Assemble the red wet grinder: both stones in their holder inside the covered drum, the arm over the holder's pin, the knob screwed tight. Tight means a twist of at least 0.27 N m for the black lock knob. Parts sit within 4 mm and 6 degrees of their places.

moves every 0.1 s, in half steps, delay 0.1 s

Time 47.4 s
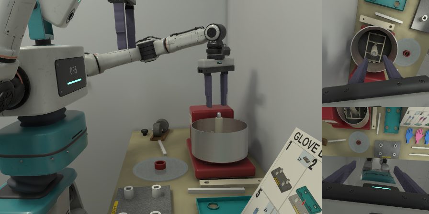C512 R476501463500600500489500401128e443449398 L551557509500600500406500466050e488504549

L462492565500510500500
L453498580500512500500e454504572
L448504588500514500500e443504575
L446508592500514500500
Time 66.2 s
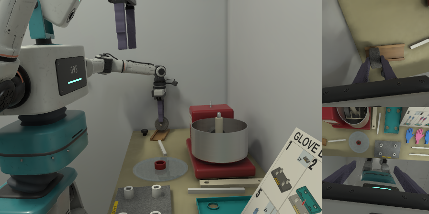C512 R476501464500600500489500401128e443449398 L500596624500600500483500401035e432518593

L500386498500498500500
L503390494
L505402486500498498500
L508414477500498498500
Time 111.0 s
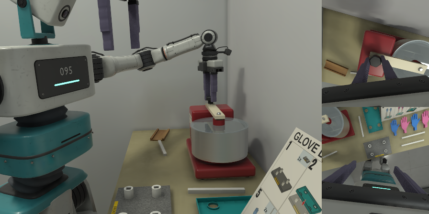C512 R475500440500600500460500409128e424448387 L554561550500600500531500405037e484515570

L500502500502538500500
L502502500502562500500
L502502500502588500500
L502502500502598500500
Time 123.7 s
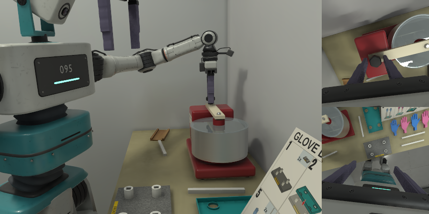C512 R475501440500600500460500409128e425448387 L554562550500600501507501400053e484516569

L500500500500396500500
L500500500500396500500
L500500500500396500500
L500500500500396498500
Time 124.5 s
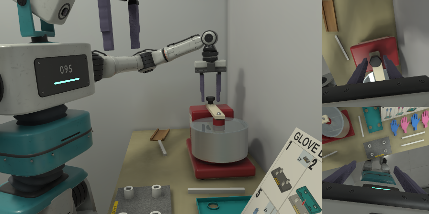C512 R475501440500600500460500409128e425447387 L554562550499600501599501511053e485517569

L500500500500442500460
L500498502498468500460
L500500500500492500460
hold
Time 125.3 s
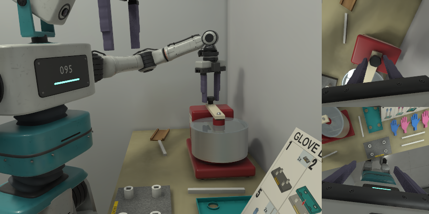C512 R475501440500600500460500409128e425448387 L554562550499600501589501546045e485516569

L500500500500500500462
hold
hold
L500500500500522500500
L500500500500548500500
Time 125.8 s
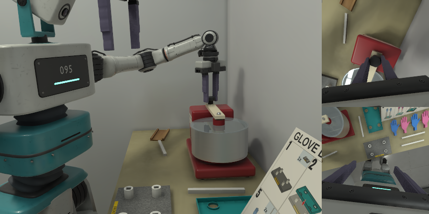C512 R475501440500600500460500409128e425448387 L554562550499600501592501539037e485516569

L500500500500574500500
L500500500500594500500
L500500500500602500500
L500500500500604500500
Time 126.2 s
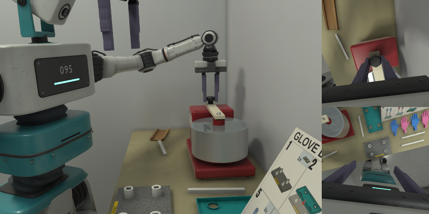C512 R475501440500600500460500409128e425448387 L554562550500600501599501484037e485516569

L500500500500604500500
L500500500500604502500
L500500500500604502500
L502500500500604502500
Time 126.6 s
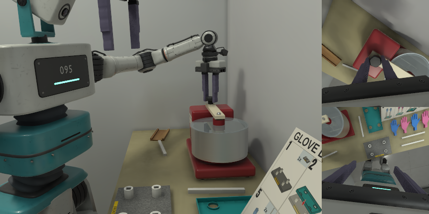C512 R475500440500600500460500409128e425448387 L554562550500600501557501418037e485517569

L500500500500604502500
L500500500500606502500e500494502
L502500500500606502500
L502500500502604502500
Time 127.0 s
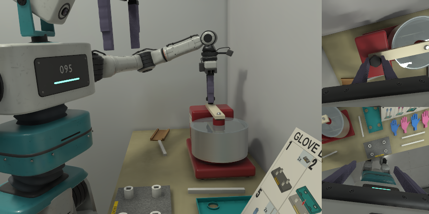C512 R475500440500600500460500408128e425447387 L554562550501600500470501405037e484516570

L502500500502604502500
L500500500502604500500
L500500500502604500500
L500500500502604500500
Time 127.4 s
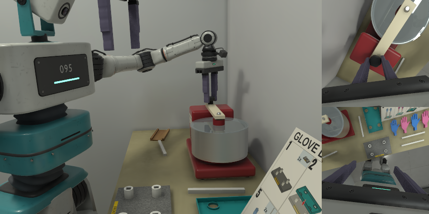C512 R475501440500600500460500409128e425447387 L554562550501600500416500446037e484516570

L502500500502606500500
L500500498502606500500
L500500498502604500500
L500500500502604500500
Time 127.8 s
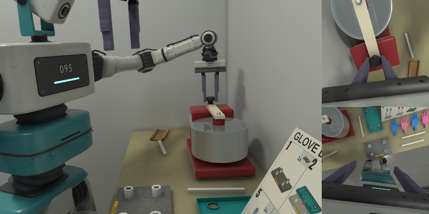C512 R475501440500600500460500409128e425447387 L554562550500600499403500524037e484516569

Re500502500 L500500500502604500500e500494500
L500500500502604500500
L500500500502606500500
L500500500502602498500
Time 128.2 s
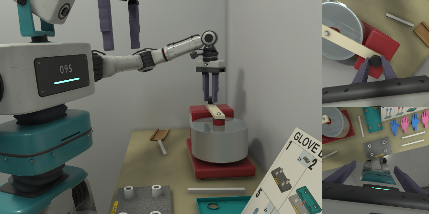C512 R475500440500600500460500409128e425447387 L554562550500600499450500587037e485516569

L500500500500582498500
L500500500500558500516
L500500500500530498500
L500500500500510498500
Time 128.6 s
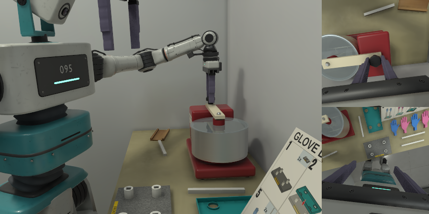C512 R475501440500600500460500409128e425447387 L554562550500600499504501600048e485516569

hold
hold
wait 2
L500500500500478500500
L500500500500452500500
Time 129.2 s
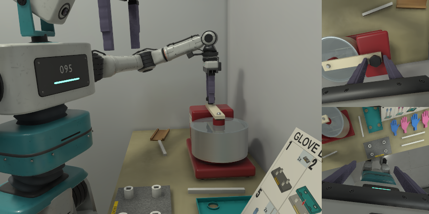C512 R475501440500600500460500409128e425447387 L554562550500600500498500600053e484516569

L500500500500426500500
L500500500500406500500
L500500500500396500500
L500500500500394500500
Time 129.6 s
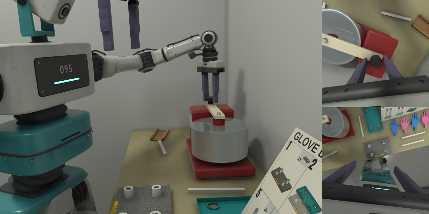C512 R475501440500600500460500409128e425447387 L554562550500600500436501577053e484516569

Re500502500 L500500500500396500500e498494502
L500500500500396500500
L500500500500396500500
L500500500500396500500
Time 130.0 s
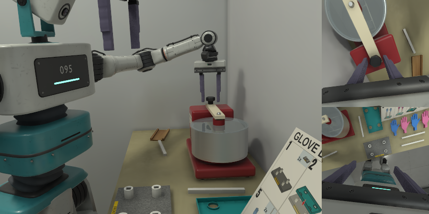C512 R475500440500600500460500409128e425448387 L554562550501600500401501517053e484516570

L500500500500396500500
L500500500500396500500
L500500500500396500500
L500500500500396500500
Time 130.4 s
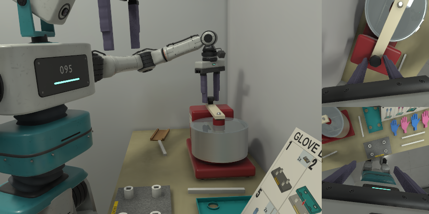C512 R475501440500600500460500409128e425448387 L554562550501600501426501433053e484516569

L500500500500396500500
L500500500500396500500
L500500500500396500500e500496502
L500500500500394500500
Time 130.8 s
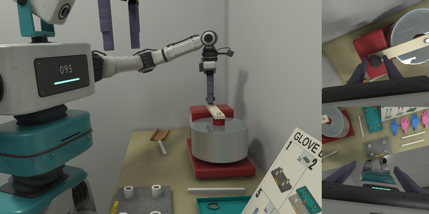C512 R475500440500600500460500408128e425447387 L554562550500600501496501400053e485516569

L500500500500394500500
L500502500500396500500
L500500500500396498500
L500500500500396498500
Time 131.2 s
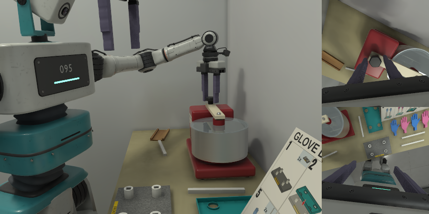C512 R476501440500600500460500409128e425447386 L554562550499600501563501422053e485516569

L500500500500396500500
L500500500498396500500
Re500502500 L500500500500396498500e498494502
L500500500500400500500
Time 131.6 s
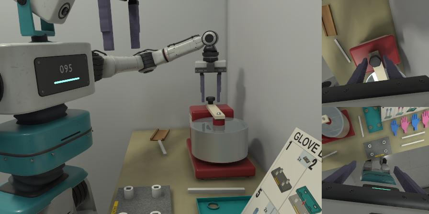C512 R476501440500600500460500409128e425447386 L554562550499600501600501501053e485516569

L500498500500418500500
L500500500500440500460
L500500500500468498460
L500500500500492498460
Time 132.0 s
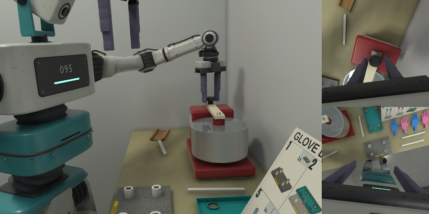C512 R476500440500600500460500409128e425447386 L554562550499600501589501545053e485516569

hold
L500500500500500502460
L500500500500500502490
L500500500500500500490
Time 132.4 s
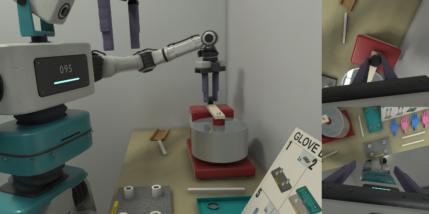C512 R475500440500600500460500409128e425447387 L554562550500600501589500546037e485516569

L500500500500500500490
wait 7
L500500500500524502500
L500500500500550502500
L500500500500574502500
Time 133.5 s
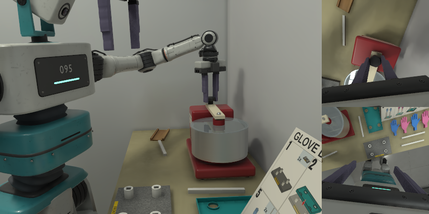C512 R475500440500600500460500409128e425447387 L554562550500600501596500529037e485516569

L500502500500594502500
L500502500500602502500
L500502500500604502500
L500502500502604502500
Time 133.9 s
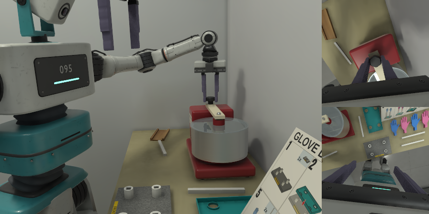C512 R475500440500600500460500409128e425447387 L554562550500600501589500455037e485517569

L500502500502604502500
L500502500502604502500
Re500502500 L500502500502604502500e500494500
L500502500502604500500
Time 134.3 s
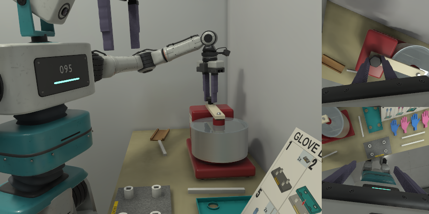C512 R475501440500600500460500409128e425447387 L554562550501600500539500408037e484517569

L500502500502606500500
L502502500502606500500
L502502500502604500500
L502502500502604500500
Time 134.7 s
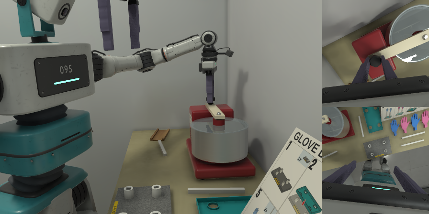C512 R475500440500600500460500409128e425448387 L554562550500600500452500412037e484516569

L500502500502604500500
L500502500502604500500
L500502500502604498500
L502502500502604498500
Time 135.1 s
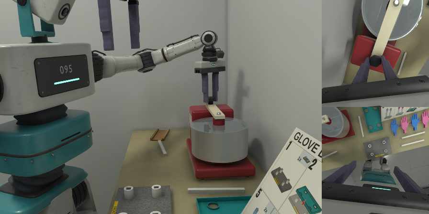C512 R475501440500600500460500409128e425448387 L554562550500600499403500474037e484516569

L502502500502606498500
Re500502500 L500502500502606498500e498494502
L500502500500604498500
L500502500500604498500
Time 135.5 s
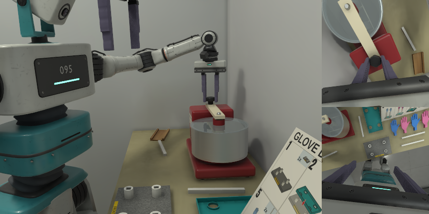C512 R475501440500600500460500409128e425448387 L554562550500600500414500552037e485516569

L500502500500604498500
L500502500500604498500
L500500500500602500500
L500500500500582500500
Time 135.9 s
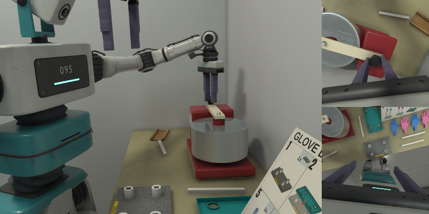C512 R475500440500600500460500409128e425448387 L554562550499600500468500595037e485516569

L500500500500558500516
L500500500500532500500
hold
hold
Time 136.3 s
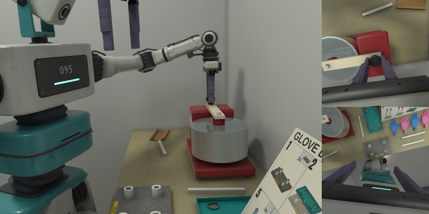C512 R475501440500600500460500409128e425448387 L554562550499600500505500600037e485516569

hold
hold
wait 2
L500500500500478500500
L500500500500452500500
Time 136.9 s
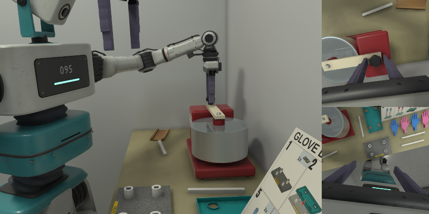C512 R475501440500600500460500409128e425448387 L554562550499600500498500600053e485516569

L500502500500426498500
L500502500500406498500e496496506
L500500500500398500500
L500498500500396500500
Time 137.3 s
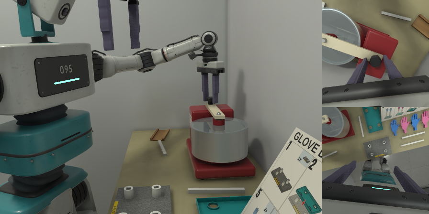C512 R475500440500600500460500408128e425447386 L554562550500600500436500577053e484516569

L500500500500396500500
L500500500500396500500
L500500500500396500500
L500500500500396500500
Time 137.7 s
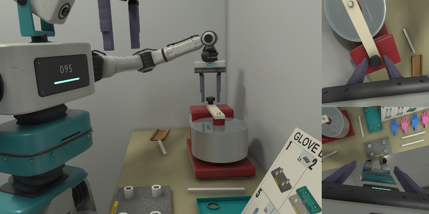C512 R475501440500600500460500409128e425447386 L554562550500600500400500507053e484516569

L500500500500396498500
Re500502500 L500500500500394498500e498494502
L500500500500394500500
L500500500498396500500
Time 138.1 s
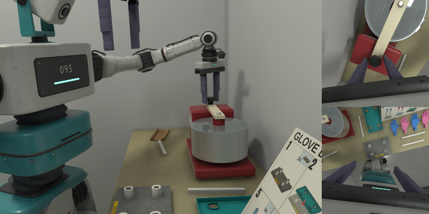C512 R475500440500600500460500409128e425448386 L554562550501600501426501433053e484516570

L500502500500396500500
L500500502500396500500
L500500500500396500500
L500500500500396500500
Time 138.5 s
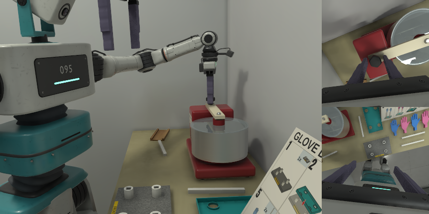C512 R475500440500600500460500409128e425448386 L554562550500600501487501401053e484516569

L500500500500396500500
L500500500500396500500
Re500502500 L500500498500396498500e498494502
L500500500500396498500
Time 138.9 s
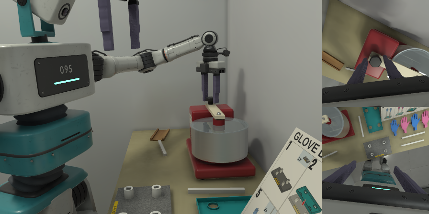C512 R476501440500600500460500409128e425448386 L554563550500600502570501428053e485516569

L500498500498396500500
L500500500498396500500
L500500500500396500500
L500500500500398500500
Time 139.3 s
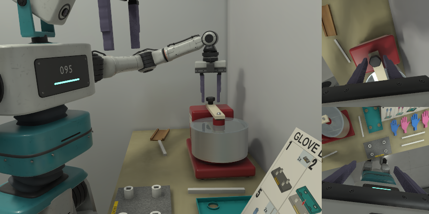C512 R476500440500600500460500409128e425448387 L554562550499600501600501501053e485516569

L500500500500418500500
L500500500500442500460
L500500500500468498460
L500500500500490498460
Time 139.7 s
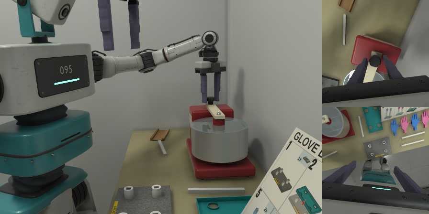C512 R476501440500600500460500409128e425448387 L554562550499600500589500546049e485517569

L500500500500500500460
L500500500500502500490
L500500500500502500490
L500500500500500500490
